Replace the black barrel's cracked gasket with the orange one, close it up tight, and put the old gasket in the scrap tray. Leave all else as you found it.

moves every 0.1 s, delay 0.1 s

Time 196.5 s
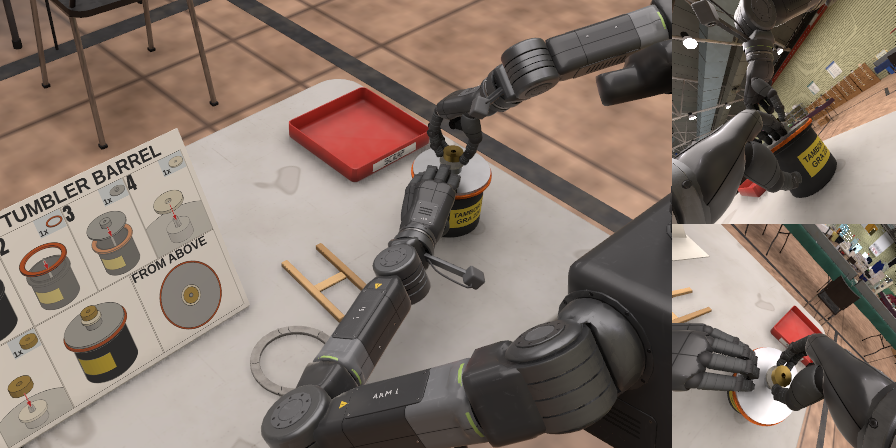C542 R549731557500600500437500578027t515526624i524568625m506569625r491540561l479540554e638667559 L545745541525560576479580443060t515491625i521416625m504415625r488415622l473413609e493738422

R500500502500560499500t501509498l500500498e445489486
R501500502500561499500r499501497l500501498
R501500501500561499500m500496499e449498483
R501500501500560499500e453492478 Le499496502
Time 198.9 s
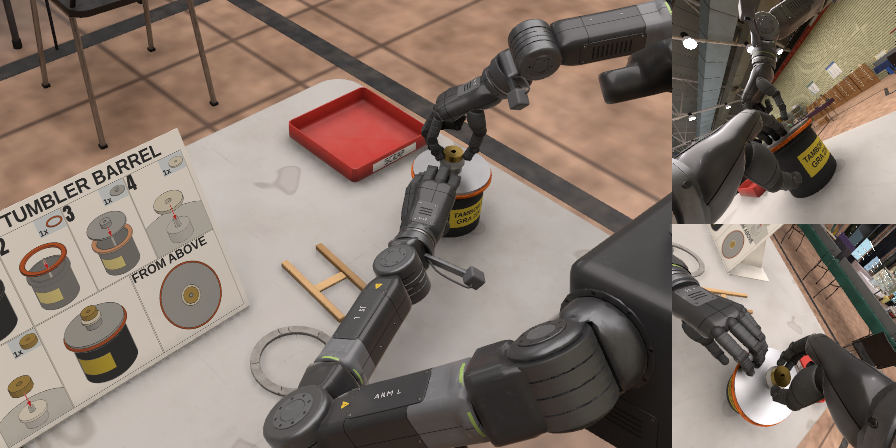C542 R549730558500600500400500503030t515524625i524569625m506569625r490540566l479539559e650674562 L546745541525560576479580443060t515491625i521416625m504415625r488415622l473413609e493738421

R500501502500491500500t500511498i500496499m500496499r500500497l500500497
R499500501t500512498i499495499m500495499l501500497 L500520501
R499500501500500500500t500508498i499496499m500497499r500500497
Rt500509498i499495499m500497499r500500497l501501498 Lm501527494
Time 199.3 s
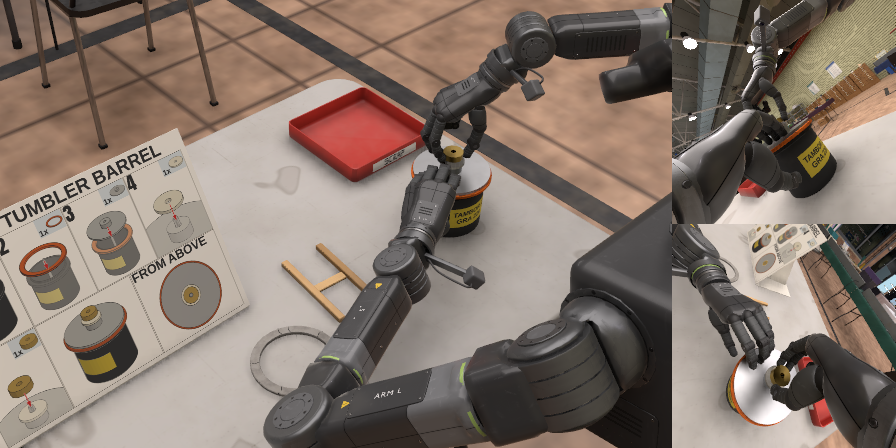C542 R549730558500600500401500489028t516526624i523569625m506569625r490540563l479539557e650677562 L546745541525560576479580443060t515491625i521416625m504415625r488415622l473413609e493738421

Rl501501498
R499500501500510500500r500500497l500500498
R500500501500525499500r500500497l500500498
R500500501500537499500t500512497m500495499l500500498
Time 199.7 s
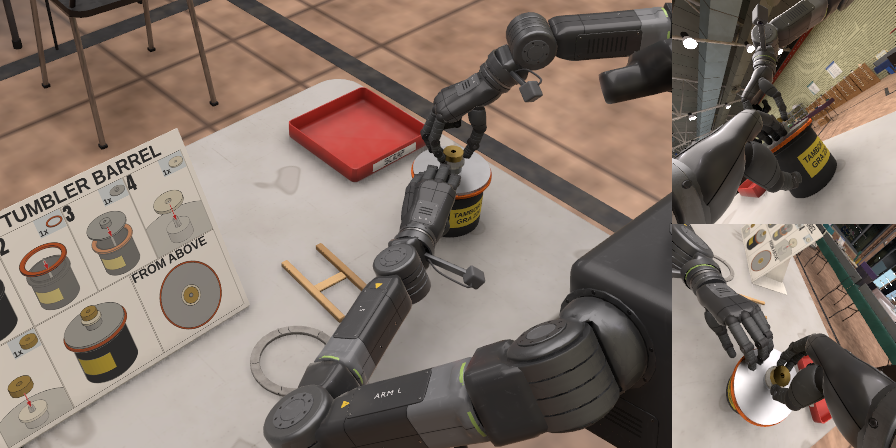C542 R549730558500600500400500503028t516526624i524568625m506569625r490540560l479540554e651675562 L546745541525560576479580443060t515491625i521416625m504415625r488415622l473413609e493738421

R500501501500543500500t500509498i500496499m500496499r500501497l500501498 Li500511500
R499501501500545500500l500501498
R499501501500547500500t501511497i499495499m499495498
R499501501500553500500t501509498i499496499m499496499r499501499l500501499
